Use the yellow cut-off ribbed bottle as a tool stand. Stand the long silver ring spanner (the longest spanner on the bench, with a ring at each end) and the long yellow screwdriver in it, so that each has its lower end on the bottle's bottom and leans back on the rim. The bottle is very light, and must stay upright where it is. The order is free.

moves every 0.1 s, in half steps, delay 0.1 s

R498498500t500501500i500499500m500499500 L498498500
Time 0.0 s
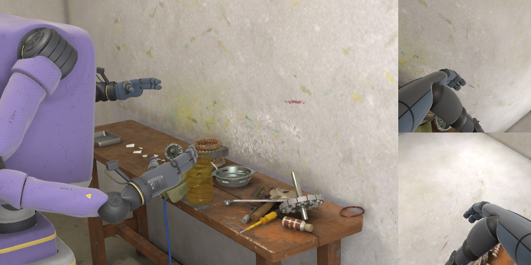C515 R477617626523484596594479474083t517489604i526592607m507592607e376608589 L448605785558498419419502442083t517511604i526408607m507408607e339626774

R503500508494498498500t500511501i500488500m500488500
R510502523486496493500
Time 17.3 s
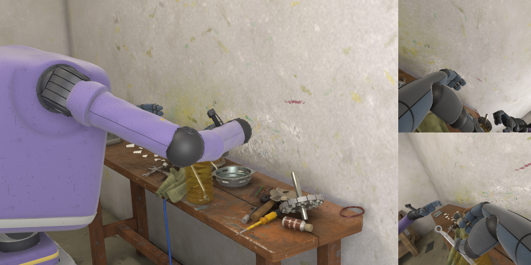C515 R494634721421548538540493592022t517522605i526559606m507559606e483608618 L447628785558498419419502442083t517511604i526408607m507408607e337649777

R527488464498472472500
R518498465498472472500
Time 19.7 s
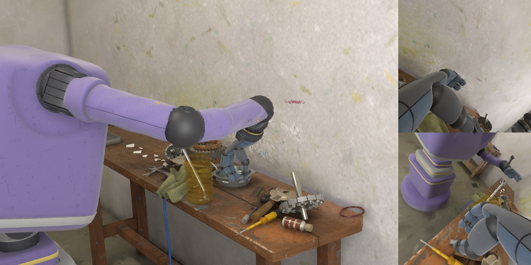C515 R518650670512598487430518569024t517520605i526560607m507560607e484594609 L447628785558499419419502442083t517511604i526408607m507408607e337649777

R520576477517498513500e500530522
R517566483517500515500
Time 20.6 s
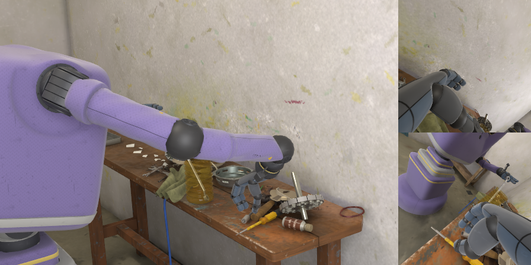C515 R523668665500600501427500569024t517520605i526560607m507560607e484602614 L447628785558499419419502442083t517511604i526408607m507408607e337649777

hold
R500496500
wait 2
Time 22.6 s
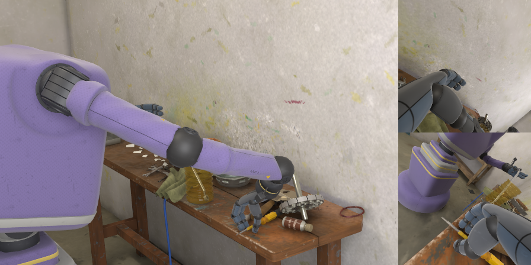C515 R522682665500600500427500568024t517520605i526559607m507559607e483609620 L447628785558498419419502442083t517511604i526408607m507408607e337649777

R496506498t500505500i500495500m500495500
Rt500505500i500495500m500495500
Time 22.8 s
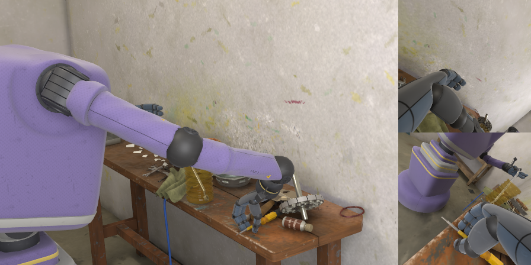C515 R522682665500600500427500568018t517522606i526556607m507556607e483609620 L447628785558498419419502442083t517511604i526408607m507408607e337649777

Rt500506500i500495500m500495500
Rt500507500i500495500m500495500
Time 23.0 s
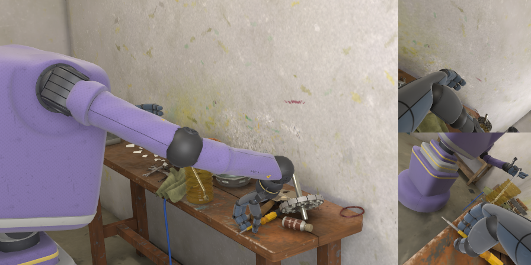C515 R523682665501600500427501568015t517522606i526553607m507553607e483609620 L447628785558498419419502442083t517511604i526408607m507408607e337649777

Rt500507499i500495500m500495500
Rt500509499i500495500m500495500
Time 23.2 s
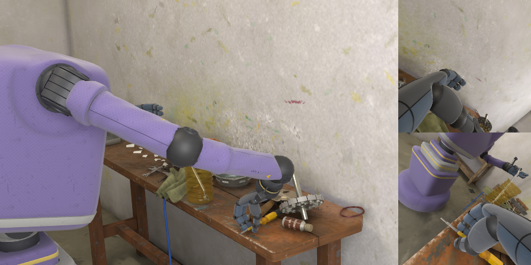C515 R523682665501600499427501568010t517524607i526549607m507549607e483609620 L447628785558498419419502442083t517511604i526408607m507408607e337649777

Rt500509499i500496500m500496500
Rt500509499i500497500m500497500
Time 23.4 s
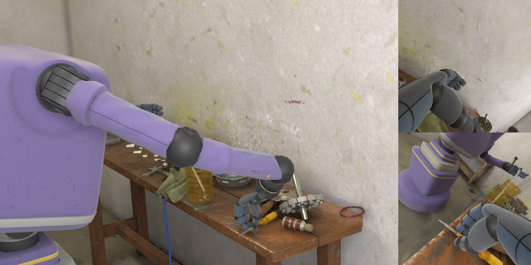C515 R523682664501600499427501568007t517524607i526547607m507547607e483609620 L447628785558498419419502442083t517511604i526408607m507408607e337649777

Rt500511497i500496498m500498499
Rt502524491i500487493m500493496
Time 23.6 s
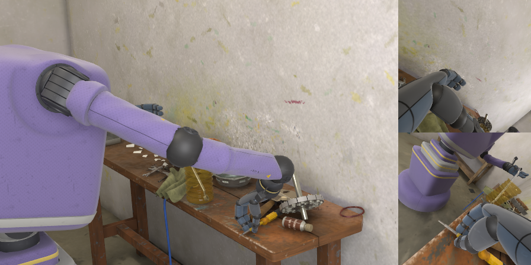C515 R523682664501600499427501568005t517525607i526545607m507545607e483609620 L447628785558498419419502442083t517511604i526408607m507408607e337649777

Rt504536482i500480486m500489493
Rt505538480i500478485m500488493
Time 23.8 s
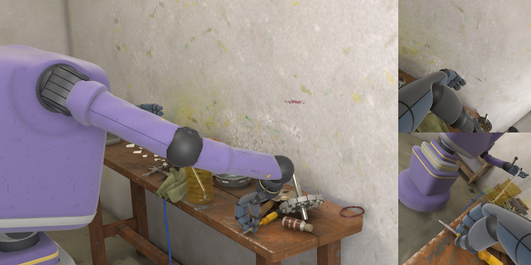C515 R523682664501600499427501568002t517527607i526545606m507545606e483609620 L447628785558498419419502442083t517511604i526408607m507408607e337649777

R492504499i500477485m500487493
R488494495i500478485
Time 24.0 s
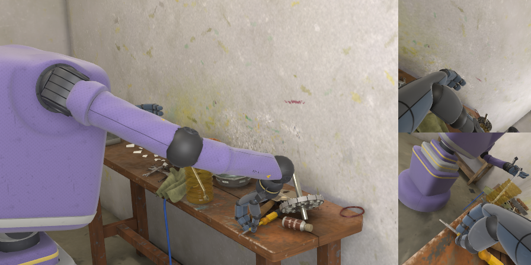C515 R523682665501600499427501568000t517528606i526544606m507544606e483609620 L447628785558498419419502442083t517511604i526408607m507408607e337649777

R481482487
R474474474
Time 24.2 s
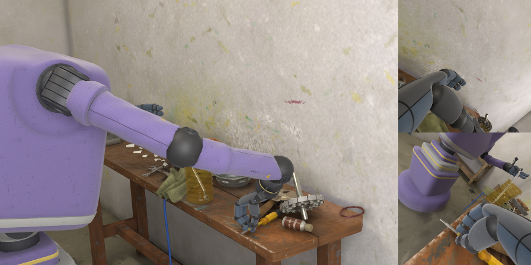C515 R522682664501600499426501568000t517529606i526544606m507544606e483609619 L448628785558498419419502442083t517511604i526408607m507408607e337649777

R468470466500502502500e490476449
R470454468494500506500
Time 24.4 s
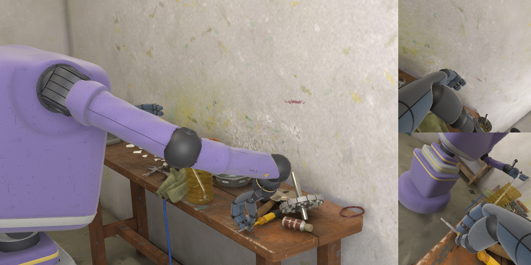C515 R518679661500600499427501568000t517529606i526544606m507544606e481606610 L447628785558499419419502442083t517511604i526408607m507408607e337649777

R474434476489500511500
R475418484487502517500
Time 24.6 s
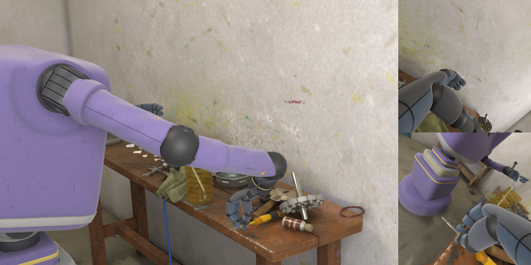C515 R516675658499600497427501568000t517529606i526544606m507544606e481604608 L447627785558499419419502442083t517511604i526408607m507408607e337649777

R476412494486506521500
R481418515490512525500
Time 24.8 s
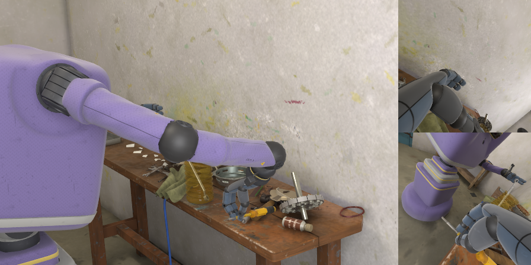C515 R514667656493599492427500568000t517529606i526544606m507544606e481600606 L447628785558499419419502442083t517511604i526408607m507408607e337649777

R482428535496520528500
R481438545500524528500
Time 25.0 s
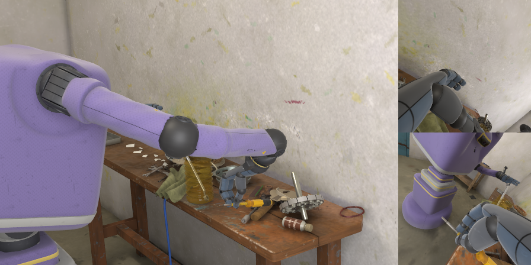C515 R511658657483598489430496572000t517529606i526544606m507544606e481598605 L447628785558499419419502442083t517511604i526408607m507408607e337649777

R481442547502526528500
R483444549502526528500e511496517
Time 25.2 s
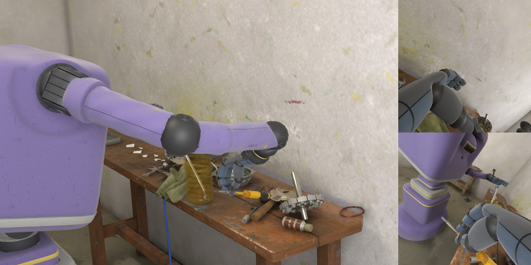C515 R509652662472596490438490578000t517529606i526544606m507544606e482598607 L448628785558499419419502442083t517511604i526408607m507408607e337649777

R482446551502526530500e509496515
R482446551502526528500e507498513
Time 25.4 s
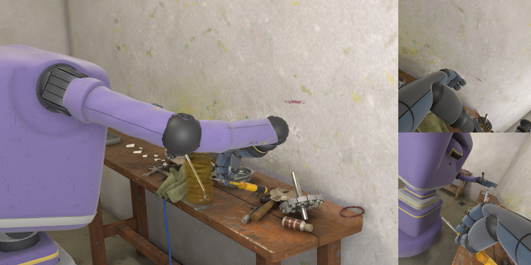C515 R507646667462592494447483583000t517529606i526544606m507544606e483597608 L448628785558498419419502442083t517511604i526408607m507408607e337649777

R483446549502526528500
R483444549502526528500
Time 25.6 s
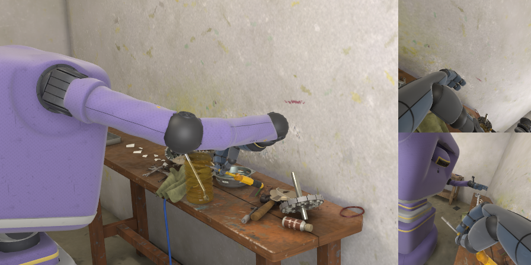C515 R505640673451587499458478588000t517529606i526544606m507544606e484597609 L448628785558498419419502442083t517511604i526408607m507408607e337649777

R483448549502526528500
R483448549502526528500
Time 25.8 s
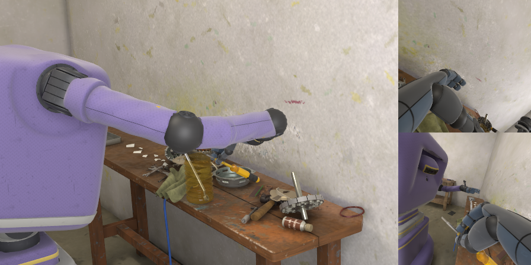C515 R503633680440580506472473592000t517529606i526544606m507544606e484597609 L447628785558499419419502442083t517511604i526408607m507408607e337649777

R481446547502528528500
R481446547502528528500
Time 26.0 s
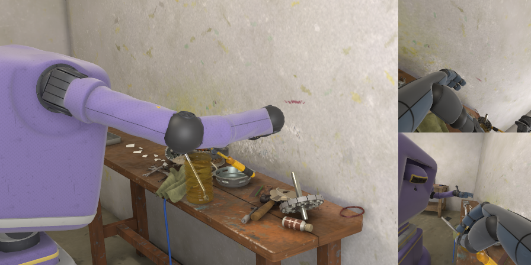C515 R502629684435575510481471594000t517529606i526544606m507544606e484597609 L447628785558499419419502442083t517511604i526408607m507408607e337649777

R481448547502526526500
R483452547502526526500
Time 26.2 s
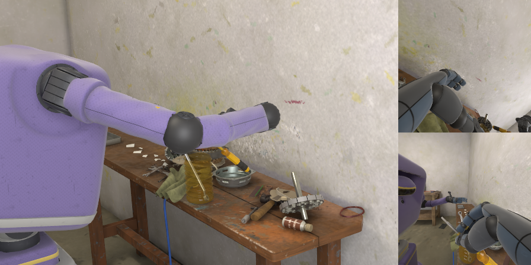C515 R499623689429568518494469595000t517529606i526544606m507544606e483597608 L447628785558499419419502442083t517511604i526408607m507408607e337649777

R485456545502526528500
R489460541504526528500e492522497
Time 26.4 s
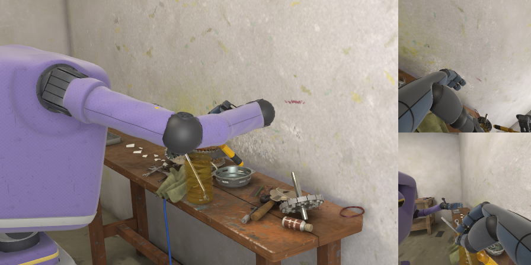C515 R498618695424560525506469595000t517529606i526544606m507544606e483597607 L447628785558498419419502442083t517511604i526408607m507408607e337649777

R491464539504526528500e488534499
R495470536502528528500e488536501
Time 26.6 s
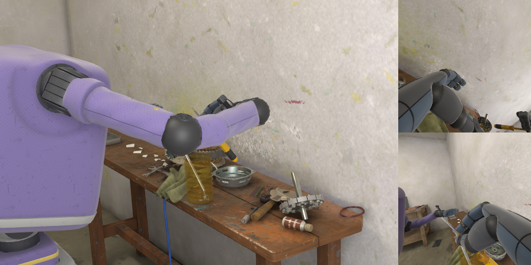C515 R497614700421552533519469593000t517529606i526544606m507544606e482599607 L447628785558498419419502442083t517511604i526408607m507408607e337649777

R498474534502526528500e486534501
R500480532502526528500e488534503
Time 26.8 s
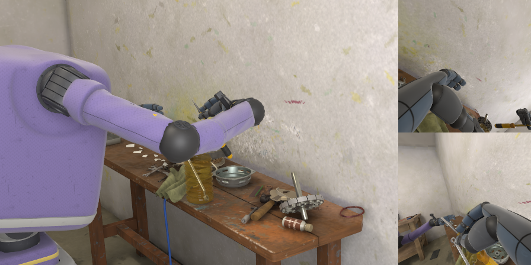C515 R496610704420543542531471590000t517529606i526544606m507544606e481602606 L448628785558498419419502442083t517511604i526408607m507408607e337649777

R502484532502526528500e488528501
R504486530502526526500e490522501
